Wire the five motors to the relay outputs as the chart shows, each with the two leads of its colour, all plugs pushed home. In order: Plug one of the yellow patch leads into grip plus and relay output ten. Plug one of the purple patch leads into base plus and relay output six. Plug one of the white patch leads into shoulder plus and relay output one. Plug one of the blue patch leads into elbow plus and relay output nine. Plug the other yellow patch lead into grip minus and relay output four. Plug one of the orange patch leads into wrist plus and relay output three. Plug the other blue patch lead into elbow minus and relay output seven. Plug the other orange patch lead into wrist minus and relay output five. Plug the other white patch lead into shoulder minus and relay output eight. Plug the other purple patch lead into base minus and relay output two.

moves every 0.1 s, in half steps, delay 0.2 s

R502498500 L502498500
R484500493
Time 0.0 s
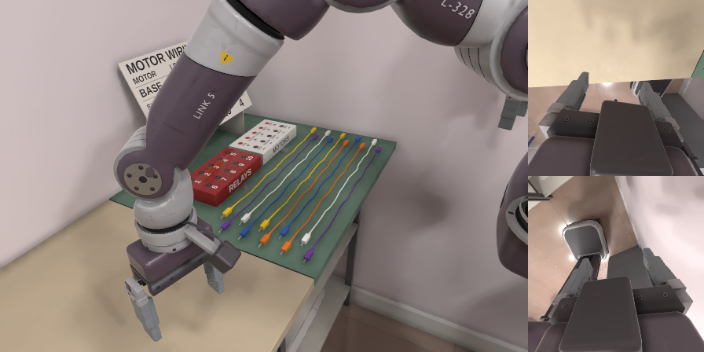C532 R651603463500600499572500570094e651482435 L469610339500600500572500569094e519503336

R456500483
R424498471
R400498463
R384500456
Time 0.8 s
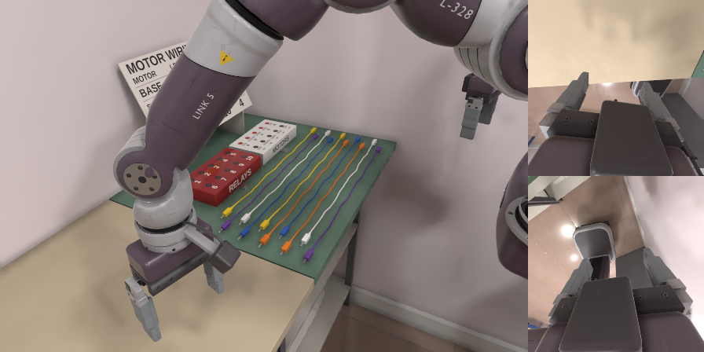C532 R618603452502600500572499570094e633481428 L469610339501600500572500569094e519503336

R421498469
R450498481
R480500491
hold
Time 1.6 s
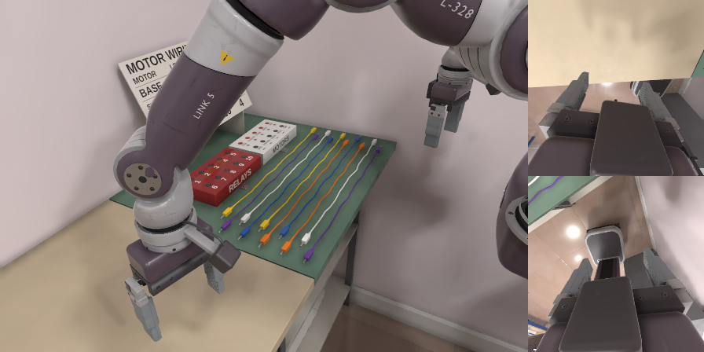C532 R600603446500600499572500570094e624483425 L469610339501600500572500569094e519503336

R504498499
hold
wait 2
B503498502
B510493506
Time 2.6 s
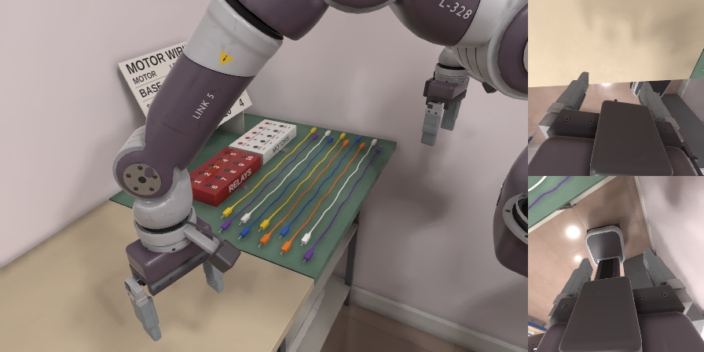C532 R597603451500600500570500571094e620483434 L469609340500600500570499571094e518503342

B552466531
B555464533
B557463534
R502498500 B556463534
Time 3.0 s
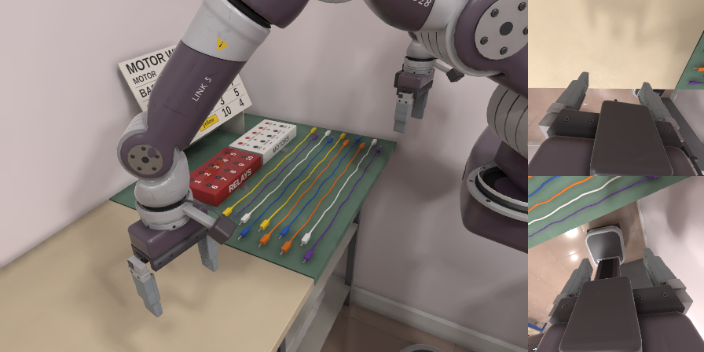C532 R585603472500600499564500577094e608483457 L466609352501600500564500577094e514503357

B553465532
B548469529
B542473525
B532478520
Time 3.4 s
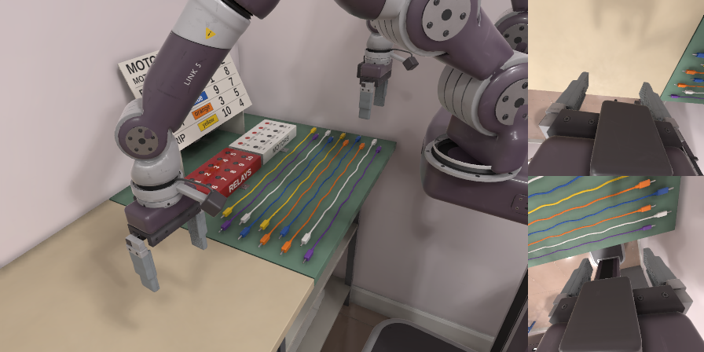C532 R568603494500600499556500583094e593483480 L461610363501600500557500582094e509503372

B522485514
B513492508
hold
hold
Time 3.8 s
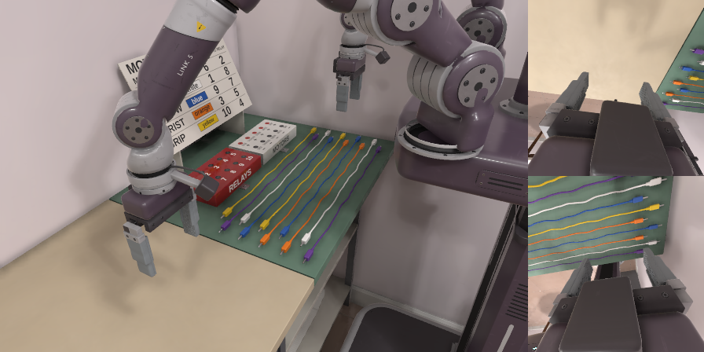C532 R558603505500600499552501585094e586482491 L458609369501600500552500585094e507503378

hold
hold
L501498504
hold
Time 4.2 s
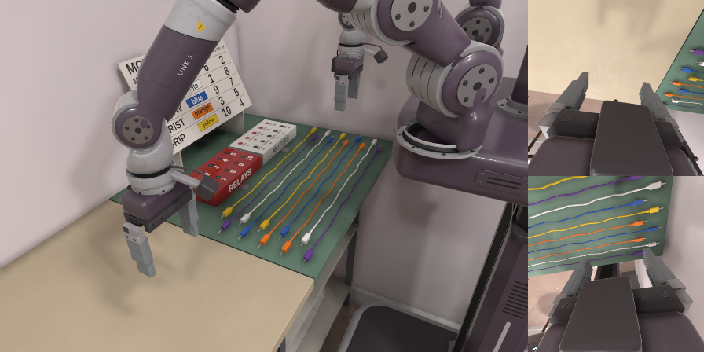C532 R558603504500600500552500586094e585483491 L458610368501600500552500586094e506503379

hold
hold
R505500507501488492500 L515498516493512497500
R507502517501476484489 L526500534485526495489
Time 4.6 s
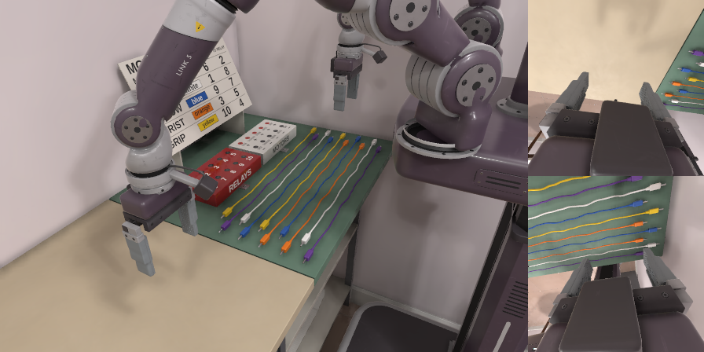C532 R557603505500600499552500586094e585483491 L458610368501600500552500585094e506503379

R507508527504462475500 L536504553476538492500
R506514533505454471483 L544510563472546491486
R505520540505450469500 L545514567470550489500
R503526542505452471485 L539518568472550489485
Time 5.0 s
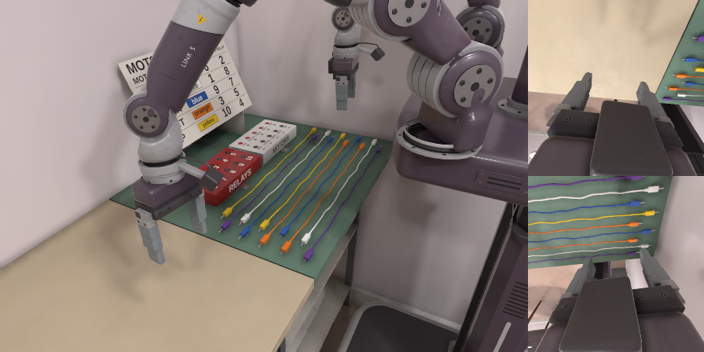C532 R558604509513599502533494594070e579486493 L463611376504599487568507573070e507501389

R498532545505450473500 L533524569472552489500
R494536548505448473489 L531528574472552491489
R489540551507448472500 L526530575474552492500
R485544553507448472497 L522532579474552492496
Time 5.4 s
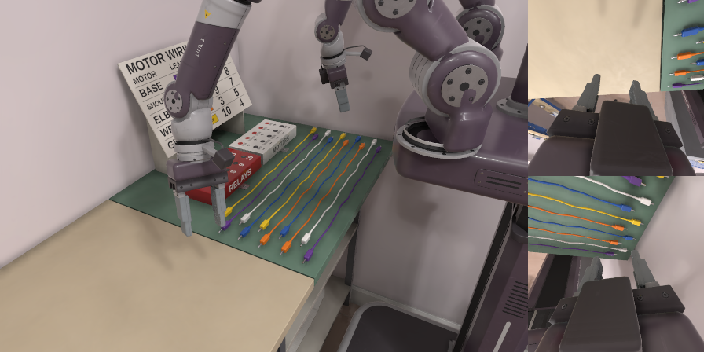C532 R558610518531594512495488599043e569496497 L471615390502594465591513540044e507503406

R480544556507448472500 L519534584474554492500
R476544557508448474500 L515534587474552492500
R470544558510446476500 L512534589475552494500
R464542559510446476500 L509532596475554496500
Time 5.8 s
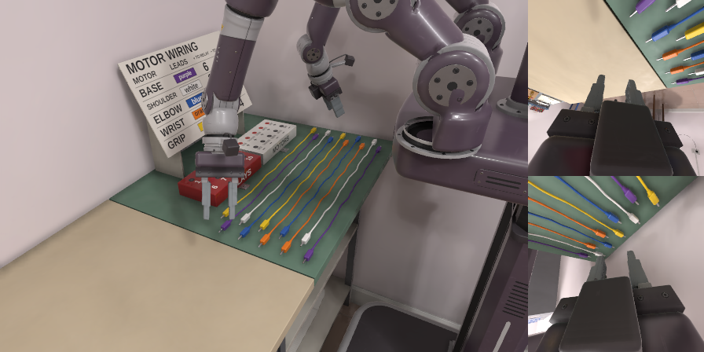C532 R554619529542586529458490590040e559510499 L475622407490586449599511501039e510512425

R460538558510446478500 L506530601477554496500
R457536556510448478500 L504528601477552498500
R461534545511456482500 L503526585482542499500
R469528534508468488500 L503522562486532500500
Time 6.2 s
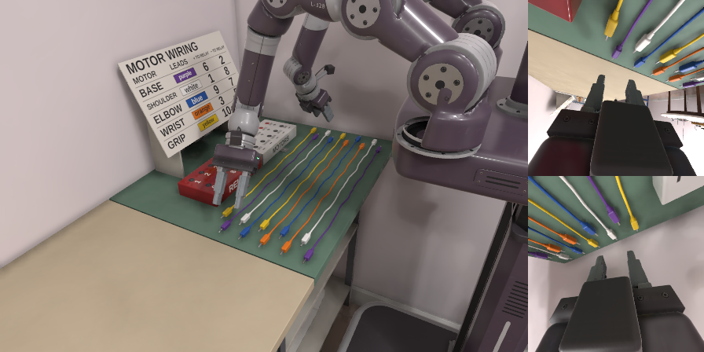C532 R547628541541576550426496567040e552524500 L476629427472576441592504462039e517524443

R484514515505482495500 L501512530494516499500
R495504505
hold
R502498498
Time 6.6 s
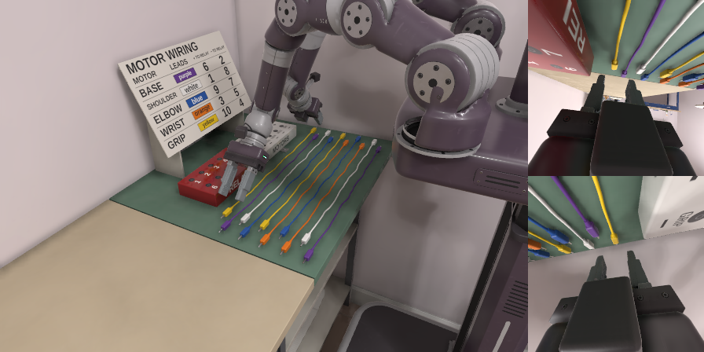C532 R541634548537571560414501551040e550531500 L476633439461571441583500445039e520530449

hold
hold
hold
hold
hold
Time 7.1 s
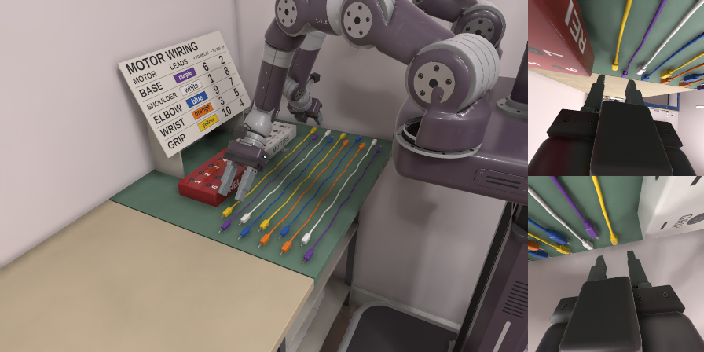C532 R541634547536571561414500551040e550530500 L476633439461571441583500445039e520530449

R502512502500498500478 L493510495500502502479
R503526506 L486522490
R505534505 L488530488
R503532504 L493530493
R502526502 L499526496
R502520500 L502520498
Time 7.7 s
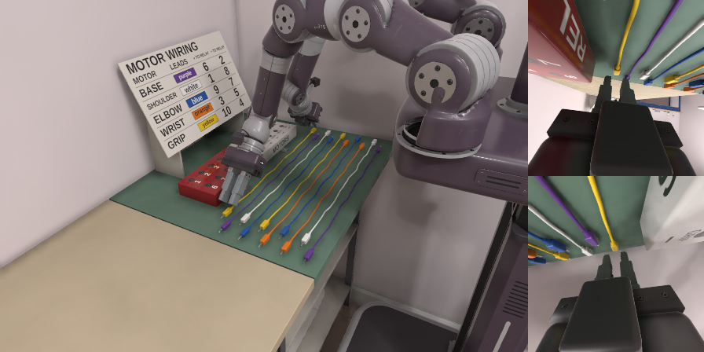C532 R542639549536571561414500551018e549536501 L474638437460571441583500444018e518536449

R502510500
hold
hold
R502500498500500500482 L502500500500500500481
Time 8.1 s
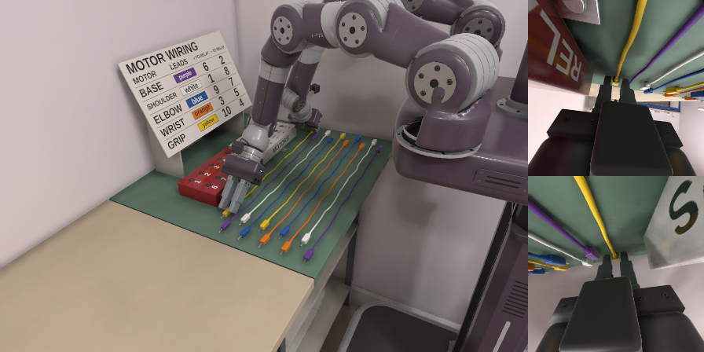C532 R542643549536571561414500551018e549539502 L473642437460571442583500444018e518538449

hold
hold
hold
hold
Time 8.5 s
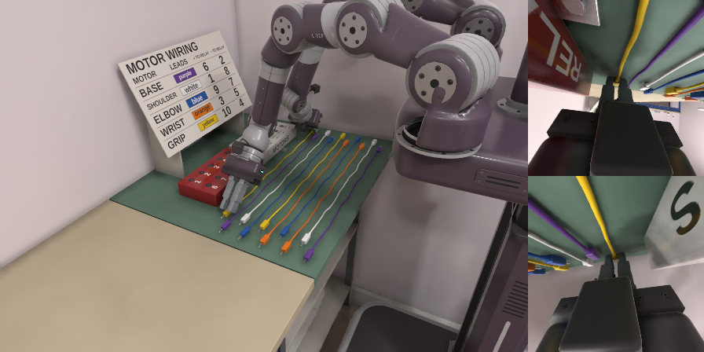C532 R542643549536571561414500551011e549539501 L473642437460571442583500444011e518538449

hold
R500464498501502504500 L502464500502500500500
R498428498500504510500 L507428503506496501500
R487408496496512525500 L517410515520488498500
R477414494493520542500 L527418528532478498500
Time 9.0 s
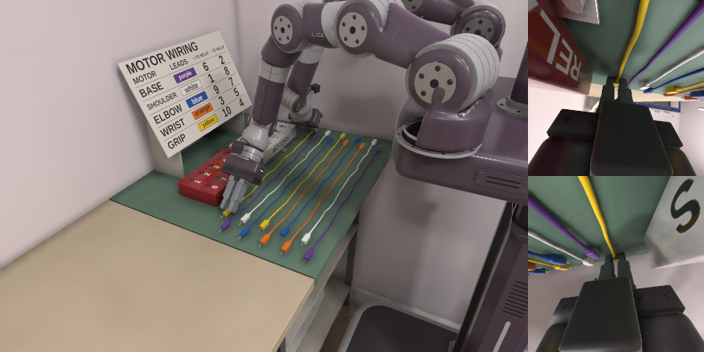C532 R541638549535571561414498551011e550532501 L473637437460571442583501444011e519531448

R466428494489524551500 L529430539538474497500
R462446495487524553500 L530448543540472497500
R459456495485526553500 L527458550544472498500
R456462494485524553500 L526466552546470498500
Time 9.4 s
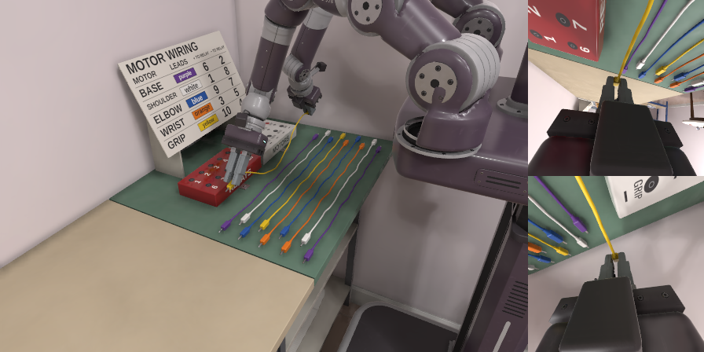C532 R536623548520583553425478563011e558514502 L479622444468583455590512458011e523513443

R454468494483524554500 L524472555547470500500
R454476494481524554500 L520476555549470499500
R452482494479522554500 L517484560549470501500
R452488494479522553500 L513490563551468501500
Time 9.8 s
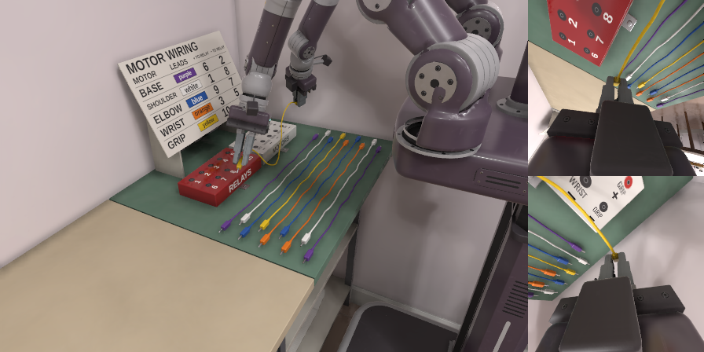C532 R526616546495591542450462578011e565506503 L484616455475594477596521483011e526503439

R453492496477524551500 L511494563551468501500
R455494498476524549500 L507494564551468503500
R457494498476524549500 L503494562552468505500
R459494499476524547500 L501494563554468505500
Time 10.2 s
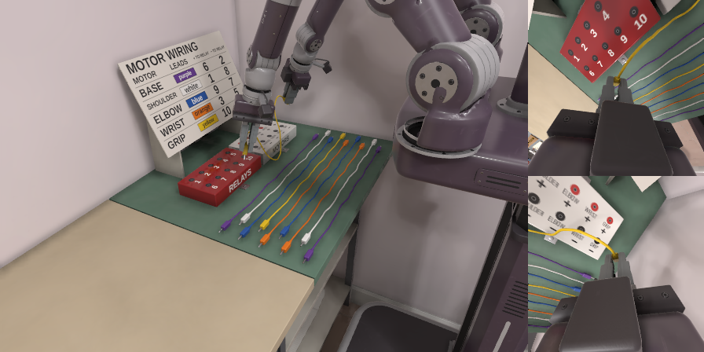C532 R516615546469590531479462590011e570506506 L486614468476597505596524513011e528500436

R466496502475524543500 L498494557552472505500
R470496503476522539500 L497496553550474505500
R472496505476524537500 L495498550550472505500
R475498507474526535500 L492496548552472505500
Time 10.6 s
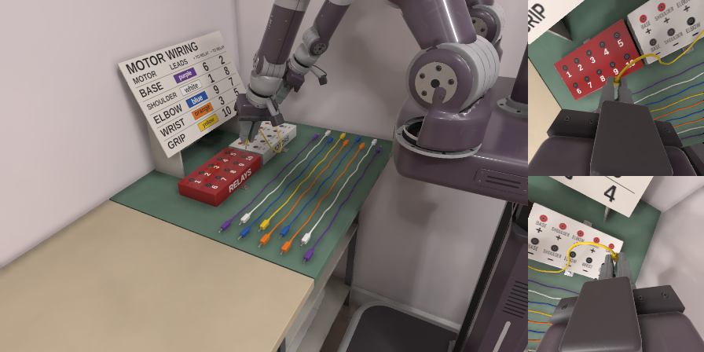C532 R508614546447581524506476597011e573512508 L485614480468589533590517541011e533506432

R479498510477524531500 L493494540546476506500
R485500509482518524500 L493494530536480506500
R493500505490510514500 L495494515523488504500
R498498500497504507500 L499496504
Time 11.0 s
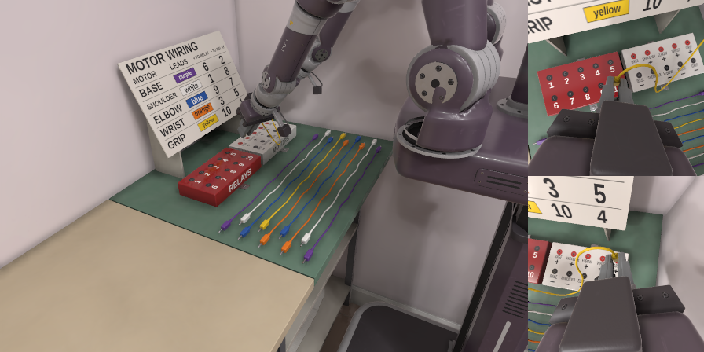C532 R503614548434572521527496596011e573516511 L484613490457574552580503560011e538516428

hold
hold
hold
hold
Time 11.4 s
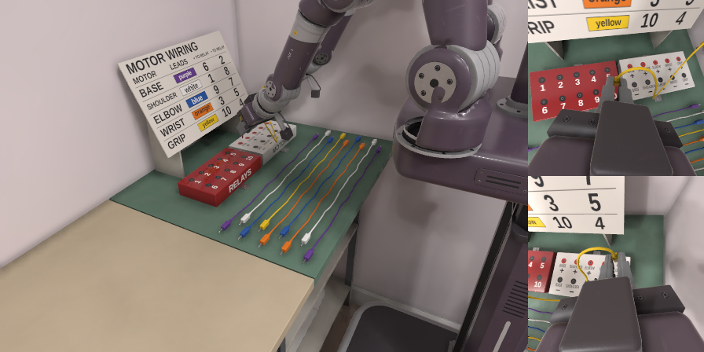C532 R502614548431569522530500596011e573517511 L483613491455569556578500563011e538517428

hold
R499498496
hold
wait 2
R504532499 L501534496
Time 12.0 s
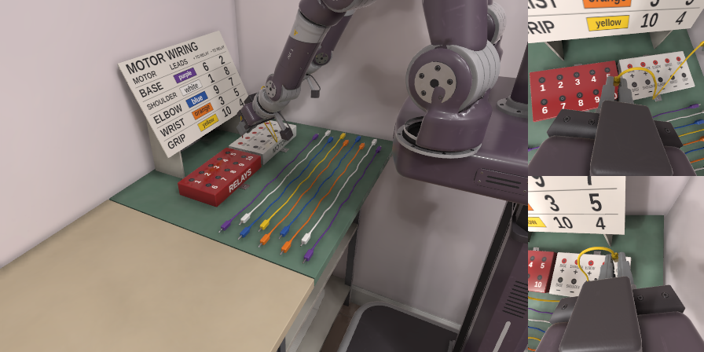C532 R502614548431569522530500596011e573517511 L483613491455570556578500563011e538517428

R506564499498500500500 L501566494502500502500
R504566499 L501570494
R502548500 L501550496
R504530497 L501530496
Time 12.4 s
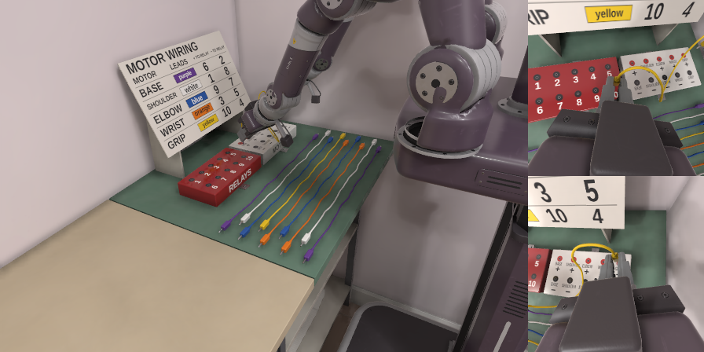C532 R502623548431569521529501596011e571524513 L483622491454569556578500563011e535525430

R506520497 L504520497
R502520498 L502520498
R500526498 L502526500
R500528498 L500528498
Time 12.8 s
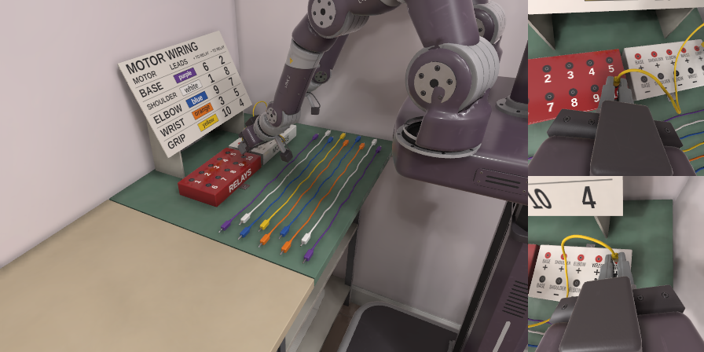C532 R502629548431569521530501596011e570529514 L483628491454568557578500563011e534530432

R500526498 L500526500
R500524498 L500524500
hold
R502508498 L502508498
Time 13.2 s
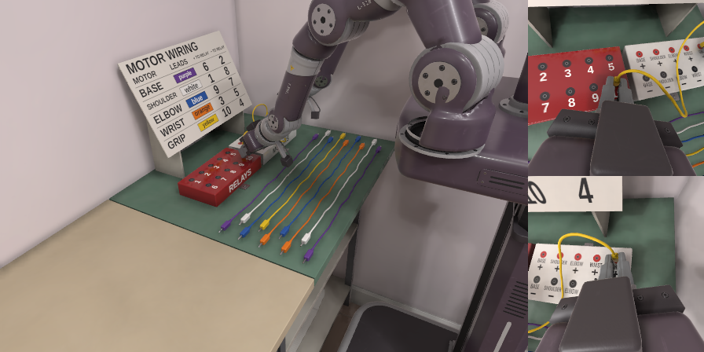C532 R502632548430568522530500595011e569533514 L483631491453567557578500563011e533532433

R502502498 L502502498
R504500497
hold
hold
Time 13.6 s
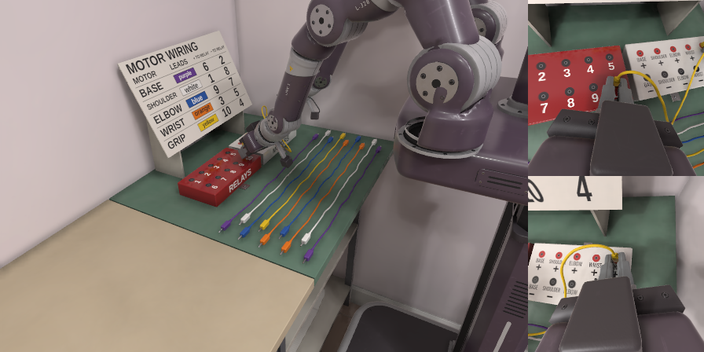C532 R502632548431569521530501596011e570532514 L483631491454568557578500563011e533531432

R504500497500500500511 L502502498498500500511
hold
L502498498
hold
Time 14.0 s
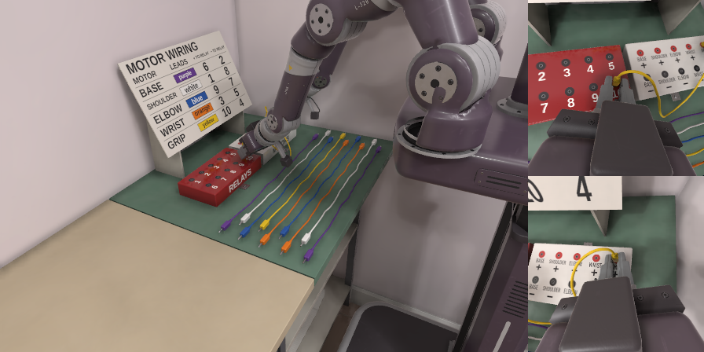C532 R502632548430569521530501596022e570532514 L483632491454569556578500563022e533532433

L502496498
R517476493 L512476486
R538448487 L527448467
R558426473508492488500 L535428445488506500500
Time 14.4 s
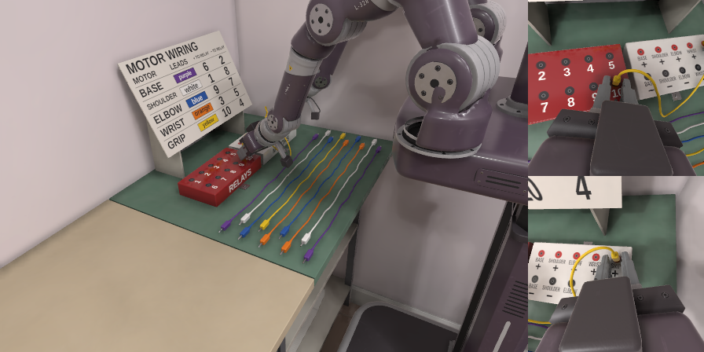C532 R503632548431569521530501596022e571530514 L483631490454569556578500563022e534530432

R566420460516480475500 L536422427469518499500
R556434460522472464500 L523436425455526500500
R539454467526468455500 L506456430447528501500
R526474475526468451500 L493476438445530500500
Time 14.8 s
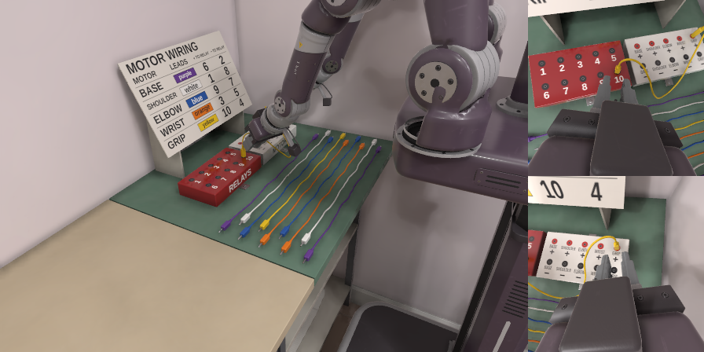C532 R514617543436574521521491597022e578512507 L490617479458576550583509556022e540512423

R523482480526470451505 L486484442443530498505
R525490483526472451500 L483490440443528498500
R528494485525472449504 L481492438443526498504
R530496487523472447500 L481496436443526498500
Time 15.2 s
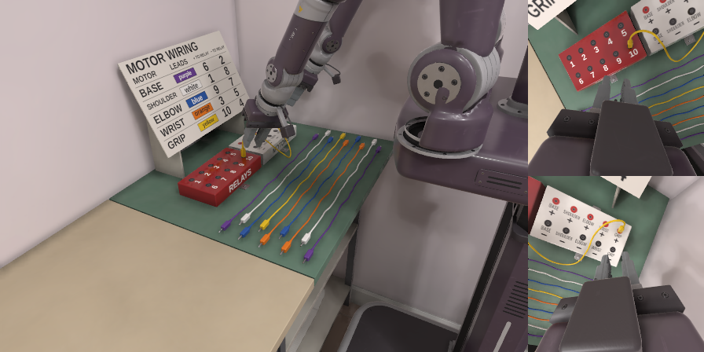C532 R520612538459588524492470595027e576503501 L488612466466591526592525530027e540506421

R529498491523472447504 L478498435445526498504
R529500493521472447500 L476498435445526498500
R533500492521472446504 L478498435445526498504
R537504493521474446500 L478502433445526498500
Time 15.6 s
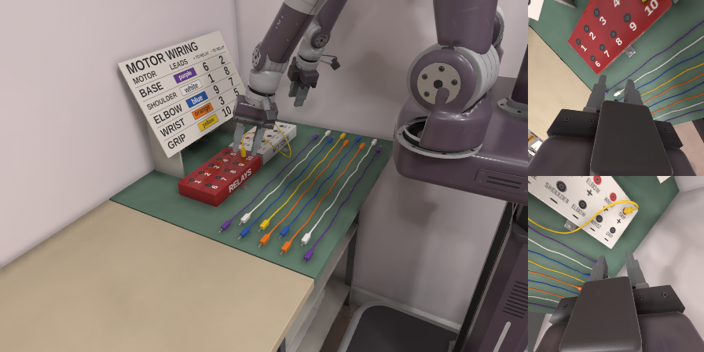C532 R526612536486593534461464585035e568500498 L484612453470595496595530501035e536507424

R537508493519474446500 L480508432446526495500
R539516493519474446500 L480516432446526495500
R539526493517472446500 L480524432446526495500
R537546493517472446500 L480544432446526495500
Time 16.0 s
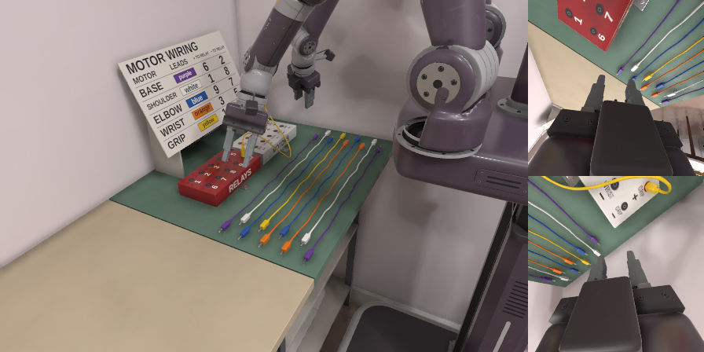C532 R533613535513588546433474570039e561505494 L479613440470589466594521472039e532512428

R533568494515474447500 L481564438448526495500
R524580496511480459500 L484576456463520496500e463582533
R512578498505490481500e475556496 L492574477480510500500e472572525
R506552497501496496500 L501552492
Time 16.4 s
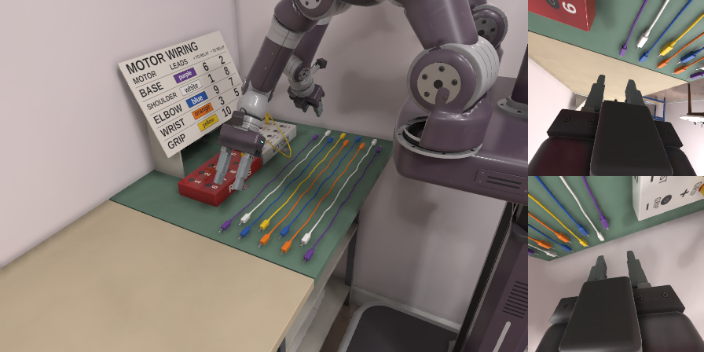C532 R540624534534573559415497553039e551523491 L475624427465574443587503451039e525527434

R504522497 L504522497498502500500
hold
R502498500500500500500
R502500500
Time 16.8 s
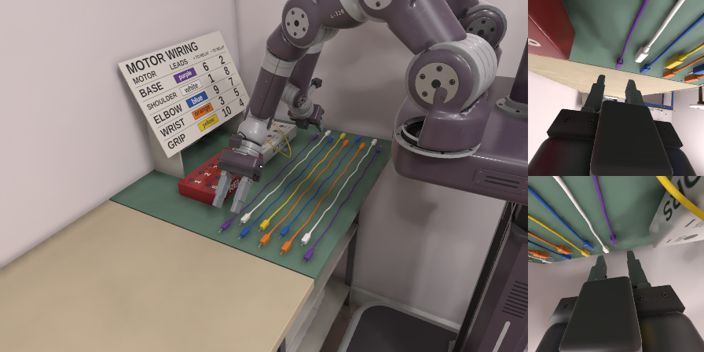C532 R541633534536571561414500551039e548529491 L474632426464571439586500449039e523533436

R502500500500500500479 L500500500500500500479
R503510504 L499510496
R506524511 L499524492500500502500
R506532513 L498532490
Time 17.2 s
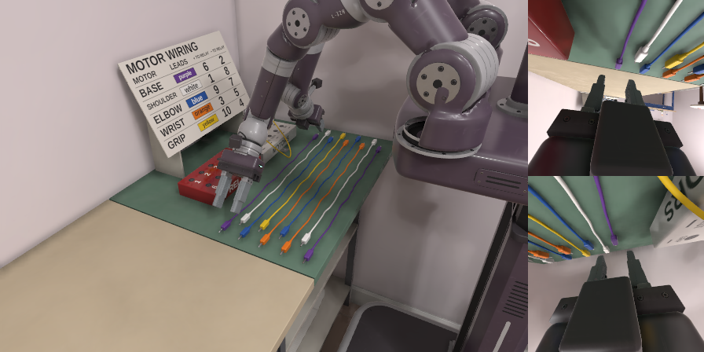C532 R541634534536571561414500550018e548530491 L474633426464571440586500449018e523534436

R504532509 L499532492
R503528504 L499528496
R504524499 L502522498
R502514498 L502514500
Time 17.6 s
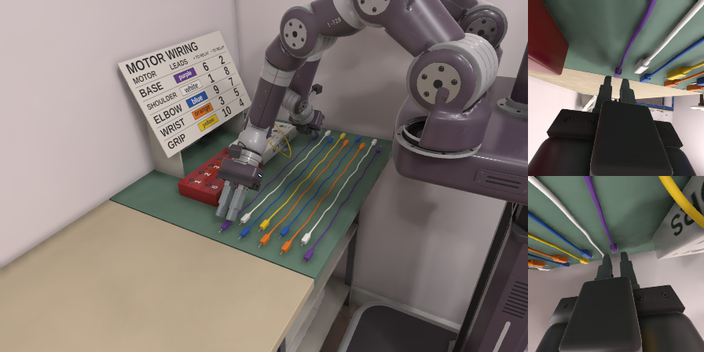C532 R542640536536571561414500551018e547536493 L473639424464571439586500449018e522540436

hold
hold
R502502500500500500482 L502502500500500500482
hold
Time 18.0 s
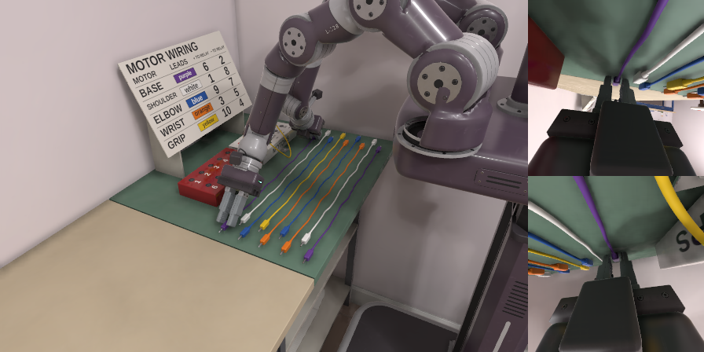C532 R542643536536570561414500551018e547538493 L473642424463571439586501449018e521541436

hold
hold
hold
hold
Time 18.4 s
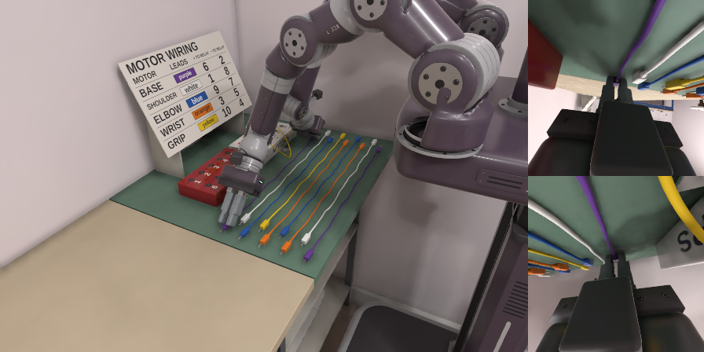C532 R542643536536570561414500551011e547538493 L474642424464570439586500449011e521541436

R498466500499502504500 L498468500504500499500
R494430499499502508500 L497432505509498503500
R480406491496508521500 L496408511522490510500
R469408483492514536500 L495408519537484516500
R454420480490518545500 L490422526548480518500
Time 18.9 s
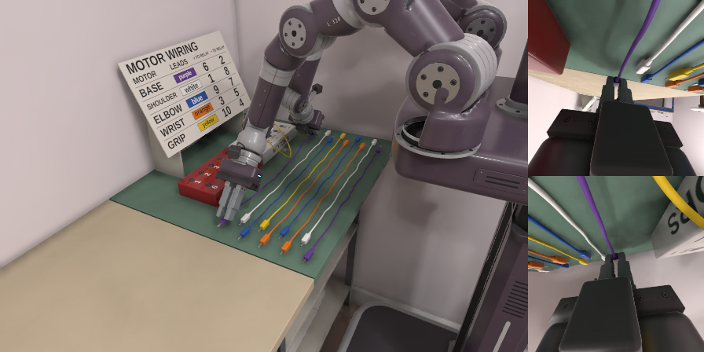C532 R540634536534572560414497551011e550526492 L473633425463573442586504450011e523530434

R446438479486518549500 L486440533552480517500
R440454480484516550500 L484456535551482515500
R436458481482516550500 L484460537553482513500
R437464477481516550500 L485466539555482513500
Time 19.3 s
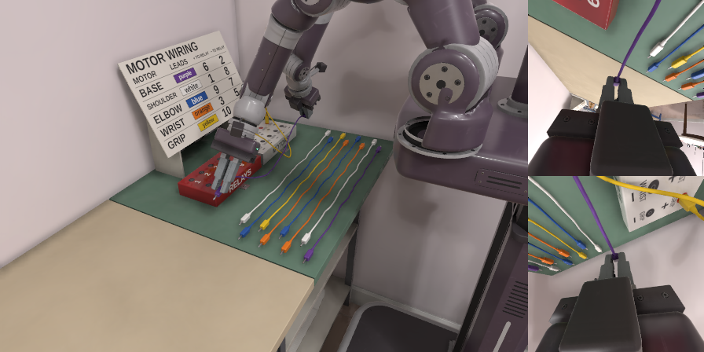C532 R530619532515585551426475562011e557510492 L470619431459584464590530468011e528514425

R434468473479516551500 L485470541557484510500
R432478473478514549500 L489478541556484508500
R428484474476514549500 L487486541556484506500
R430492472472514550500 L487492539555484502500
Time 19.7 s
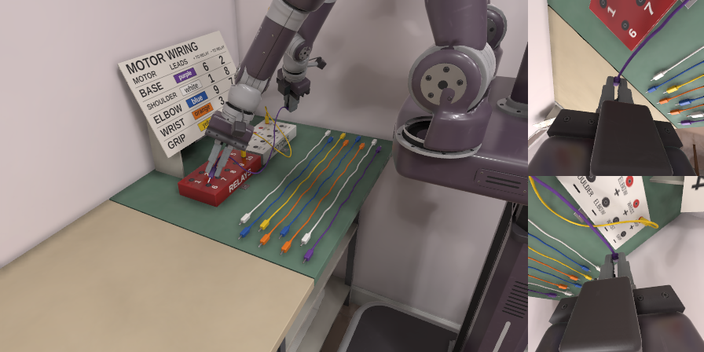C532 R516613527489591539445462574011e562503492 L467613439455589493589545494011e532508418

R430492470470514548500 L489494539557484500500
R432494470468516546500 L492494536556482496500
R434494471468518546500 L493496532556482494500
R438496470465518545500 L495498527553480491500
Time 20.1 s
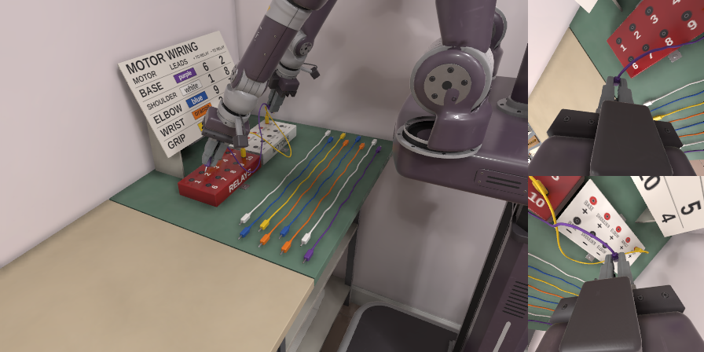C532 R502612521463590524467463587011e564505493 L464611448453585522587542524011e531508413

R438496470461518542500 L494498523553478489500
R442498474460520538500 L495500517550476483500
R447502477460522536500 L494504513547476481500
R461512485468518528500 L495514507536480483500
